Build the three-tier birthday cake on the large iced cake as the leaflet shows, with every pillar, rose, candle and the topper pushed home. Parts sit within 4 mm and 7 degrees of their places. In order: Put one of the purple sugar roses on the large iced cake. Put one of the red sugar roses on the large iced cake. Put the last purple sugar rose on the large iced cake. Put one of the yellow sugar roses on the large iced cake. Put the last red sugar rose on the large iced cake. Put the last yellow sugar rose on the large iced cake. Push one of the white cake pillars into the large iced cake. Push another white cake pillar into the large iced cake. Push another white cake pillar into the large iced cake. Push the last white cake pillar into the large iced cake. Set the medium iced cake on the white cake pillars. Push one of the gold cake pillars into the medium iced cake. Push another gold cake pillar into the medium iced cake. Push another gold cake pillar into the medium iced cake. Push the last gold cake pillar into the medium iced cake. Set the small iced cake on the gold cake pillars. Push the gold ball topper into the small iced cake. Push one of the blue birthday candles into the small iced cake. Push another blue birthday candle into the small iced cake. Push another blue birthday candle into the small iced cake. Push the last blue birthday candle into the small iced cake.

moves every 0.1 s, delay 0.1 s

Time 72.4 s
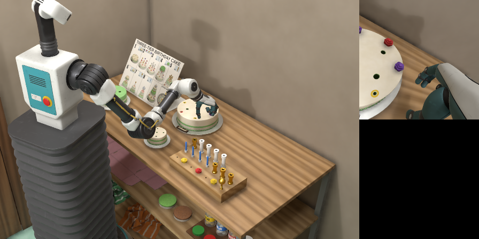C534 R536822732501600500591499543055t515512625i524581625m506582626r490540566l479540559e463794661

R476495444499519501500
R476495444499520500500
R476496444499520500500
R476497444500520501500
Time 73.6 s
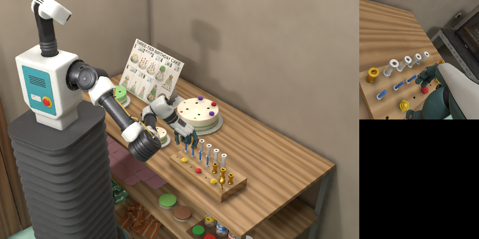C534 R512821672501600501596499473055t515512625i524581625m506582626r490540566l479540559e474763599

hold
hold
hold
hold
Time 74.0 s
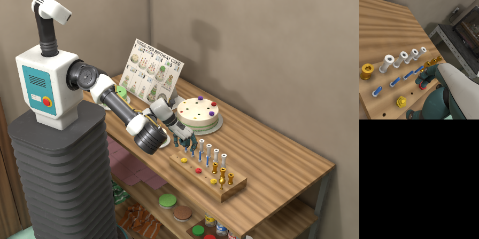C534 R511822670500600500595500470055t515512625i524581625m506582626r490540566l479540559e479756598

hold
R500506502t500505500i500495500m500495500
R499513502
R498519502t500505500i500495500m500495500
R498519502t500504500i500495500m500494500
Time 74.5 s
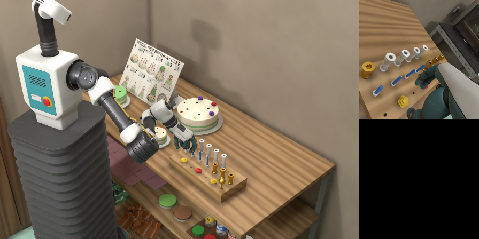C534 R511826670500600500595501470046t515516625i524576625m506577626r490540566l479540559e467772599

R499522502t500504500i500495500m500494500
R499525502t500504500i500495500m500494500
R500525502t500504500i500495500m500494500
R499521502t500505500i500495500m500494500
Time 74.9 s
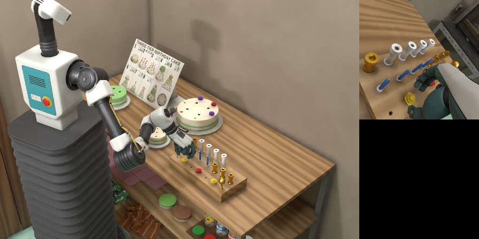C534 R511836670500600500595500470034t515521625i524570625m506570626r490540566l479540559e455785603

R499515502t500505500i500495500m500494500
R499510501t500505500i500495500m500494500
Rt499505500i500495500m501499500
Rt499505500i500495500
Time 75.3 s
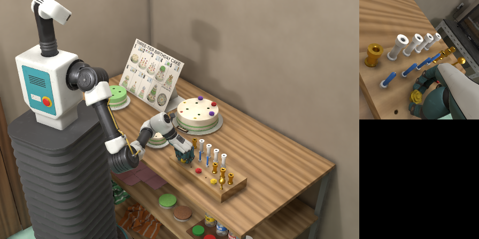C534 R511841670500600500595500470023t515526625i524564626m506565626r490540566l479540559e451788605

Rt500503499i500499499m500496498
Rt501506498i499498499m500494498r500500497l500500498
hold
Rr500500497l500500497
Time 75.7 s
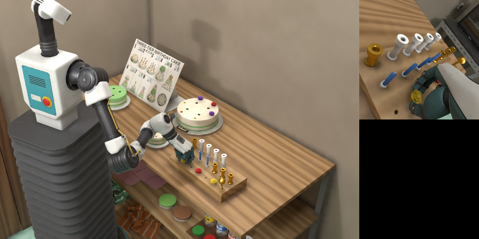C534 R511841670500600500595500470022t516527624i524564625m507564626r490540564l479540558e451788605

Rr500500497
Ri500497499r500500497l500500498
R500499502r500500497l500501498
R500500503
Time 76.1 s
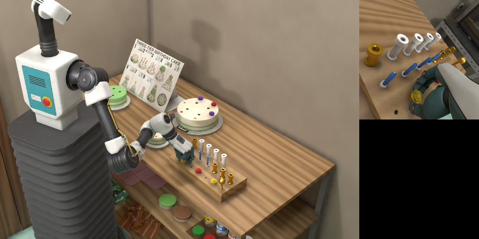C534 R511841670500600500595500470022t516527624i524564625m507564626r490540561l478540555e451788605

hold
Rt501506499r500501499l500500499
Rt501507498m499495498
Rt501508498i499497499r500501498l500501498
Rm500494498
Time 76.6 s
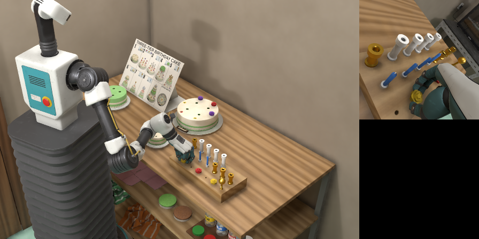C534 R511841670500600500595500470022t515527624i524563625m506564625r490541559l478541553e451788605

R500493502r499501498l500501498
R499485502
R500473503r500501499
R500464504t501505499i500498500m499496499
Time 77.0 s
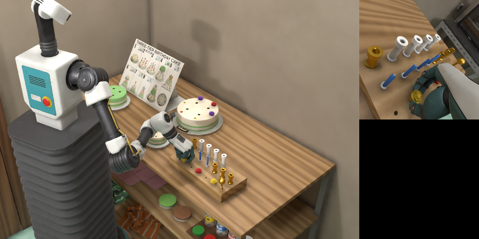C534 R511838670500600500595500470022t516527624i524563625m507564625r490542557l478542551e454785604

R500456511499497500500r500500501l501499501
R499453521499494500500t500506499
R499456534500490500500
R500464545500487500500
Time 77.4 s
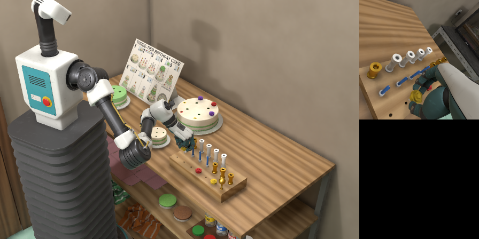C534 R511821676500600500597500475022t517527624i524564625m506564626r490542558l478541552e465780606

R500474553500484500500i499497499
R499482557500483500500t499507498m500495498
R499489559500483500500t499508498r500501499
R500494559500483500500i500497499l500501499
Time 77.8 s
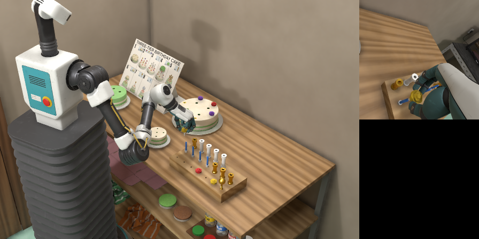C534 R511811696500600501600500496022t516527624i523563625m506563626r490542558l478541552e455798634

R500498559500482499500t500506499i500498499m501496499
R500500558500482499500
R500502557500482499500t500508498i500497499l500500501
R500504557500482500500t500509498m500495498
